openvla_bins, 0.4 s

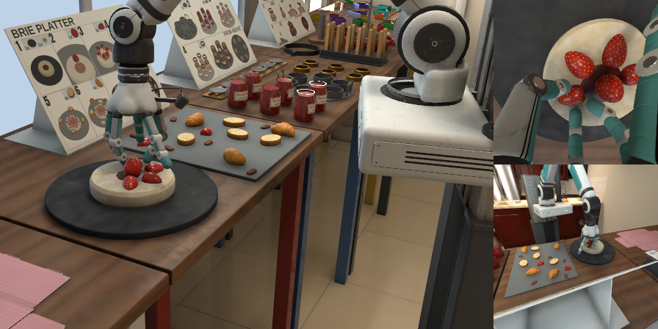R -221 -15 1218, -3 97 25, -93 7 -37, 30, tips 0 -23 147, 110 -36 132, 14 18 146, -14 18 147, -111 -36 131. Camera 1413, 4 -92 -40

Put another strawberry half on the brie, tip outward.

128 117 124 129 129 129 49 128 128 128 129 128 127 128 128 128 128 128 128 128 128 128
